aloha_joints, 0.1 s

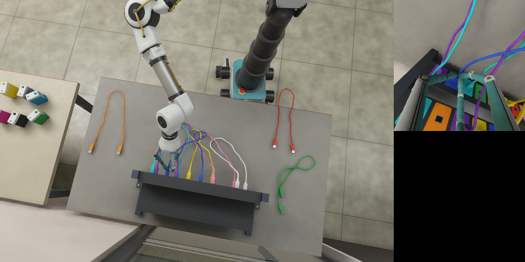R joints 39 64 -65 95 37 -45 -34, 653 -455 87, 57 -6 -82, 15 99 4, 4, tips 0 -14 200, 6 1 198, -2 5 196. Torso joints 543. Base. Camera 713 -331 1218, -20 -1 -98, -3 100 0
[0.679, 1.109, -1.137, 1.663, 0.653, -0.794, -0.589, 0.02, 0.000, -0.014, 0.200, 0.006, 0.001, 0.198, -0.002, 0.005, 0.196, 0.543, 0.000, 0.000, 0.000]

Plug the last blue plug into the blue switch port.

[0.688, 1.092, -1.136, 1.632, 0.657, -0.768, -0.614, 0.00, 0.000, -0.004, 0.199, 0.000, 0.000, 0.196, 0.003, -0.007, 0.195, 0.543, 0.000, 0.000, 0.000]
